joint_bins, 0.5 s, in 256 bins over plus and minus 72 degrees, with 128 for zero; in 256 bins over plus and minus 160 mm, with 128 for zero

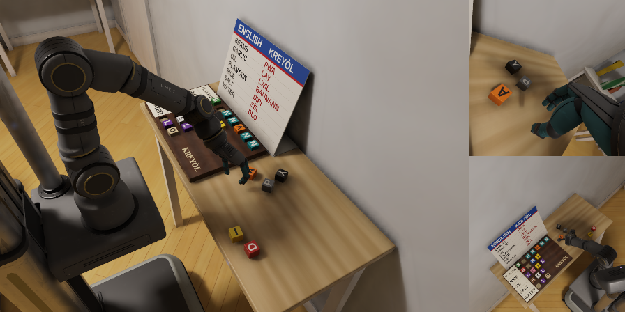R joints -5 -2 -4 135 -53 41 102, 398 -78 76, 0 1 -100, 48 -88 -1, 37, tips 12 14 105, 18 64 106, 3 64 105. Torso joints 468. Base. Camera 102 -632 755, 34 64 -69, 88 -47 0

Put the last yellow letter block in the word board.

143 129 114 129 128 131 136 118 128 128 128 128 128 128 128 128 128 128 128 128 128
